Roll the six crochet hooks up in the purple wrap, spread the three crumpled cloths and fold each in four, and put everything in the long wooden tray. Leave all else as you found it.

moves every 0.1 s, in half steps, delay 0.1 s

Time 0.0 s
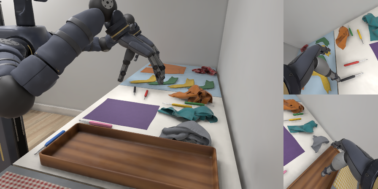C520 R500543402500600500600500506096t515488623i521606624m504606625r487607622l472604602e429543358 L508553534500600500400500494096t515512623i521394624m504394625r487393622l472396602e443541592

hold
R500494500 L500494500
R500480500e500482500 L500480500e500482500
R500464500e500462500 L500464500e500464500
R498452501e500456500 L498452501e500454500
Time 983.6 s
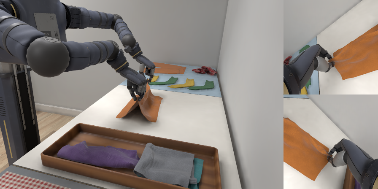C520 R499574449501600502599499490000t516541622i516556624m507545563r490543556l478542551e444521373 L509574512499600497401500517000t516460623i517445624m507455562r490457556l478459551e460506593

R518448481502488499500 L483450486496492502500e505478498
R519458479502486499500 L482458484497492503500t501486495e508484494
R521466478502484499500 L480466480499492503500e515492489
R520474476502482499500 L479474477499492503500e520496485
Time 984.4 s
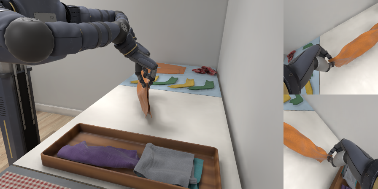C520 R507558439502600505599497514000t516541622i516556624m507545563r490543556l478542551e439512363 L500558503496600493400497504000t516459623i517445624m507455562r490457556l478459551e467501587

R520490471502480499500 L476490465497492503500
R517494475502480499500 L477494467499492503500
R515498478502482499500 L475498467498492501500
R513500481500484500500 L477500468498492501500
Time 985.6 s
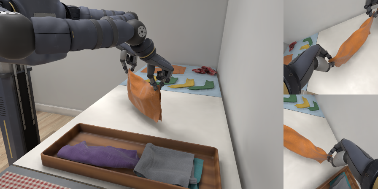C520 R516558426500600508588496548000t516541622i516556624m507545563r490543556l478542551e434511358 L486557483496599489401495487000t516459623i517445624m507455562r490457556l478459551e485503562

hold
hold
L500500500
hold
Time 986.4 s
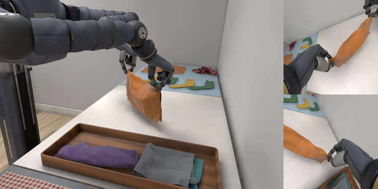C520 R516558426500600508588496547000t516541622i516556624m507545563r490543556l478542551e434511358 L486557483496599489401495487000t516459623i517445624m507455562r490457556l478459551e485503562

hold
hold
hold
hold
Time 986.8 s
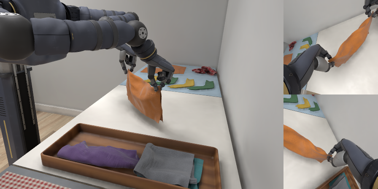C520 R516558426500600508588496547000t516541622i516556624m507545563r490543556l478542551e434511358 L486557483496599489401495487000t516459623i517445624m507455562r490457556l478459551e485503562

hold
hold
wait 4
R503508501 L503508501500498500500
R503516503 L505518502e499504498
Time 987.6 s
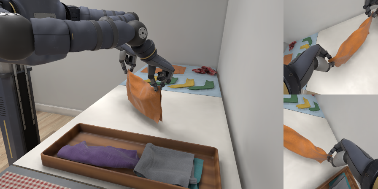C520 R517559426500600508588496547000t516541622i516556624m507545563r490543556l478542551e434511359 L486559483496599489401494486000t516459623i517445624m507455562r490457556l478459551e485504562

R509524505 L509524505500498500500e497506503
R512526508 L512524508499496498500e496510511
R515526509 L513526510
R517530508 L517528510500496500500
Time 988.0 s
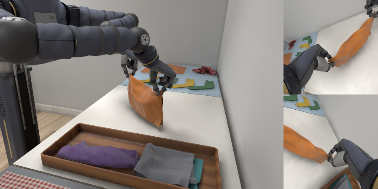C520 R519564427500600508588496548000t516541622i516556624m507545563r490543556l478542551e436514361 L488564484497599489401495485000t516459623i517445624m507455562r490457556l478459551e484506564

R520532511 L523532512500494500500
R526536515 L525538513
R532540519 L531542517499494498500
R537544521 L536542521499494498500
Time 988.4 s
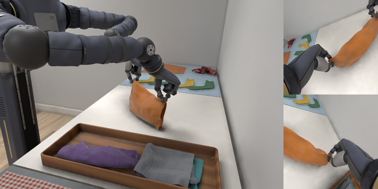C520 R526573431500600508588496548000t516541622i516556624m507545563r490543556l478542551e440518367 L495573488498599489402495480000t515459623i517445624m507455562r490457556l478459551e482509567

R540542522 L538542523501494497500
R540540522 L541538524501492497500e492506512
R540534522 L541536524501492497500
R540532522 L540530522501494497500
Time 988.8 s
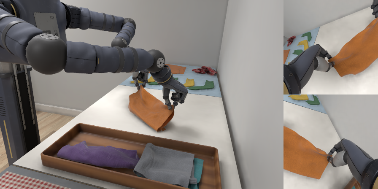C520 R534581435500600508588496548000t516541622i516556624m507545563r490543556l478542551e446523377 L503580492500599489403497476000t515459623i517445624m507455562r490457556l478459551e480512570

R541530524 L538530523501494497500
R541526524501500497500 L540528522500494496500
R538524523 L540524522500494496500
R537524519 L537520521500494496500
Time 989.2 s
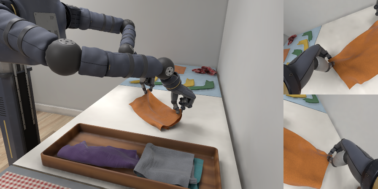C520 R543587440500600509588496548000t516541622i516556624m507545563r490543556l478542551e451527389 L512587497502599490404499471000t515459623i517445624m507455562r490457556l478459551e479514571

R536518517 L532520519
R531516517499500498500 L529518516501496497500
R529516516 L528516514501496497500
R530514513 L527514512499496498500
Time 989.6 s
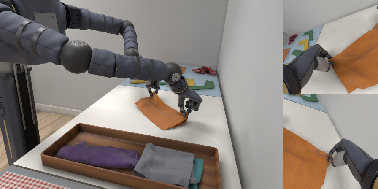C520 R551591444501600509588495548000t516541622i516556624m507545563r490543556l478542551e455528403 L520591501505599490405501468000t515459623i517445624m507455562r490457556l478459551e478515572

R533508512501502497500 L523512514e500498500
R523508512499500498500e512474608 L519510513502498499500
R506510508e505480572 L512504508
Re501492528
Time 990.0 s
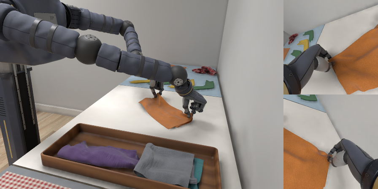C520 R554593447501600509588495548000t516541622i516556624m507545563r490543556l478542551e458524423 L523593503505599491406502467000t515459623i517445624m507455562r490457556l478459551e478515572

hold
hold
L501500502
L501500502
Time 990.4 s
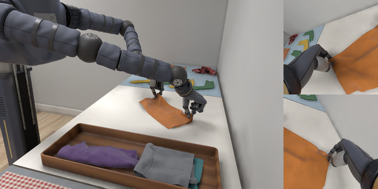C520 R554593446502600508588495548000t516541622i516556624m507545563r490543556l478542551e458524423 L524593503505599491406502467000t515459623i517445624m507455562r490457556l478459551e478515572

R499494498e500504474 L498496501
R497484497e496510436 L496484495498502501500
R493476494e496508425 L493476494
R486470493498500501500 L488470492497504503500
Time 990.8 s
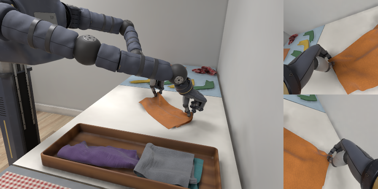C520 R554590446501600508588495548000t516541622i516556624m507545563r490543556l478542551e457526413 L523590503505599490405501468000t515459623i517445624m507455562r490457556l478459551e478514573

R483464492497500503500 L484466494498504505500
R481462491497500503500 L482462493496506506500
R477458488497500503500 L477458488495506504500
R472452486495500504500 L473452483494506507500
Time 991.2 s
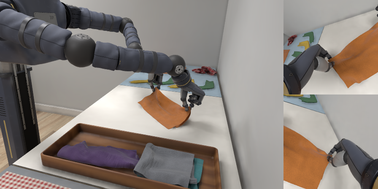C520 R549582444500600506588498548000t516541622i516556624m507545563r490543556l478542551e456522400 L519582501501599487404497471000t515459623i517445624m507455562r490457556l478459551e477510575

R466446482492500508500 L468444481495506509500
R463440479491500510500 L463440479493508510500e497468508
R457438477490500513500e493452455 L457440477491508510500e494470507
R455444476490500513500e490454458 L455446476492508512500
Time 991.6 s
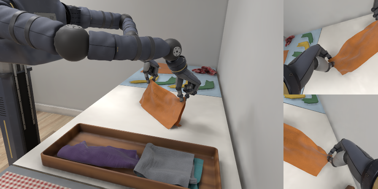C520 R541570439493600499588507547000t516541622i516556624m507545563r490543556l478542551e454514388 L510569496493598482403489477000t515459623i517445624m507455562r490457556l478459551e476505577

R454450474490500513500e491460465 L454452474493506514500
R451462473489498516500e488464468 L453462473491506515500
R451470473489498516500e491472474 L450470472492506517500
R449474472488498516500e489474474 L449474472492506517500
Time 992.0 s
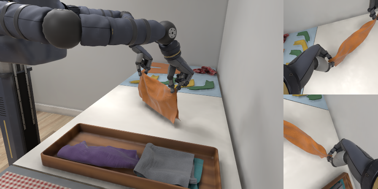C520 R529560432482598490586521547000t516541623i516556624m507545563r490543556l478542551e452506381 L498560489480595477404476483000t515459623i517445624m507455562r490457556l478459551e476501577

R449476472488500516500 L450478470494506516500
R450484472489500516500t501512496 L450484472493504514500
R454490474489498516500 L453490473495504513500
R457496477491498515500 L456496475496504511500
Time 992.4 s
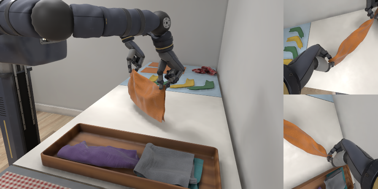C520 R519557427472594483583533545000t516541623i516556624m507545563r490543556l478542551e449502375 L488557483471592474407467487000t515459623i517445624m507455562r490457556l478459551e478501574

R461498480492500512500i502488496 L462500477497504508500
R463502481491500510500 L463502479497504508500
R466504482491498510500 L463502481497504508500
R468504481491498510500t501513495i502487495 L466504482499504507500
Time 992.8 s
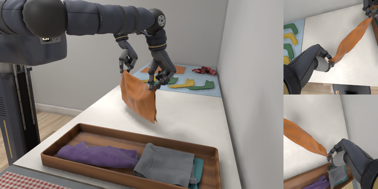C520 R509557422464590476579543543000t516541623i517556624m507545562r490543556l478542551e447501372 L478557478464589472409460491000t515459623i517445624m507455562r490457556l478459551e481502571

R469504483493498510500 L469506483499504507500e513496479
R472506486495500509500 L471506484
R475508489494500507500 L477506486499502503500
R486506493 L486506493
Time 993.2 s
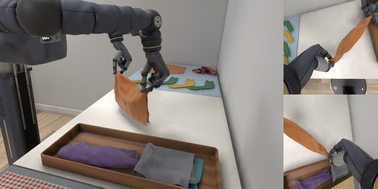C520 R503558418459587472576550541000t516541623i516556624m507545562r490543556l478542551e445500370 L473558475461588473410457493000t515459623i517445624m507455562r490457556l478459551e483501567

R497502497
L500500500
hold
hold
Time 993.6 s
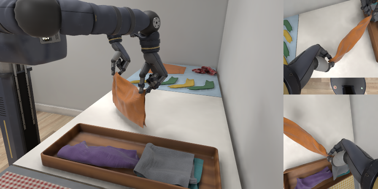C520 R503558418459587472576550541000t516541623i516556624m507545562r490543556l478542551e445500369 L473558475461588473410457493000t515459623i517445624m507455562r490457556l478459551e483502566

hold
hold
hold
hold
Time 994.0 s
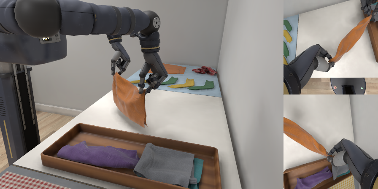C520 R503558418459587472576550541000t516541623i516556624m507545562r490543556l478542551e445500369 L473558475461588473410457493000t515459623i517445624m507455562r490457556l478459551e483502566

hold
hold
hold
hold
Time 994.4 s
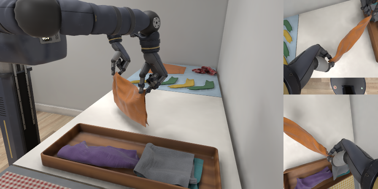C520 R503558418459587472576550541000t516541623i516556624m507545562r490543556l478542551e445500369 L473558475461588473410457493000t515459623i517445624m507455562r490457556l478459551e483502566

hold
hold
hold
hold
